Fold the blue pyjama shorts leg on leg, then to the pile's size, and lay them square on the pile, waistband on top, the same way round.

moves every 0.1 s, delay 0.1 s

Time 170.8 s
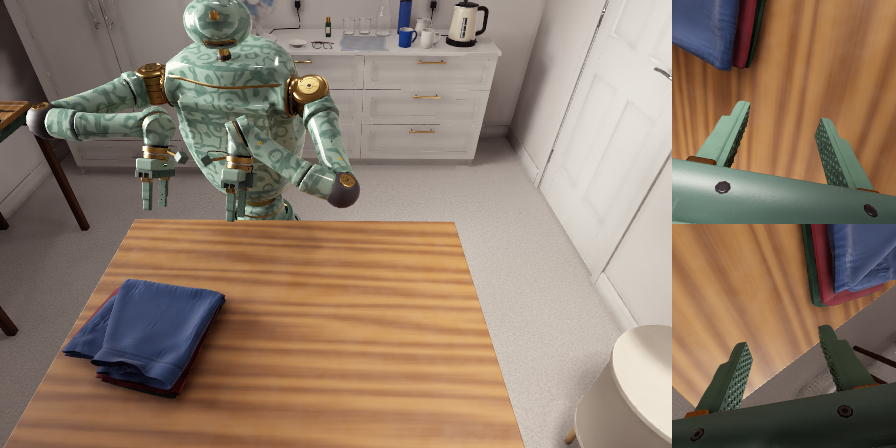C541 R378678475491587451484450415060e311629505 L435678465491587451516550585060e504658472

done
